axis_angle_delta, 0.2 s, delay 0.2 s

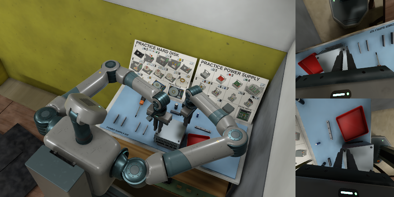R 575 -266 127, 0 0 -100, -99 15 0, 15. L 448 -148 129, 0 0 -100, 3 100 0, 15. Base. Camera -365 -507 1496, 55 29 -78, 51 -86 4

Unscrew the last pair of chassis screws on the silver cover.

right position: 0.2 0.4 -2.0; rotation: 0.01 0.01 -1.00 4.8
left position: -0.8 -0.2 -1.8; rotation: 0.00 0.00 -1.00 17.0
base: 0.0 0.0 0.0
